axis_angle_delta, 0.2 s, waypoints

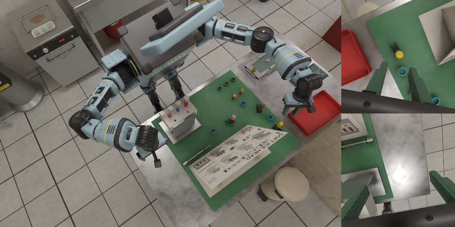R 481 -330 279, 0 0 -100, 0 -100 0, 110. L 695 327 179, 21 -16 -97, -62 -79 -1, 38. Base. Camera 710 -337 1180, -34 17 -93, 57 82 -6

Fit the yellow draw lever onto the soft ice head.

right position: 0.0 0.1 0.0
left position: 0.6 -0.8 -4.0; rotation: -0.25 0.37 0.90 0.4
base: 0.0 0.0 0.0
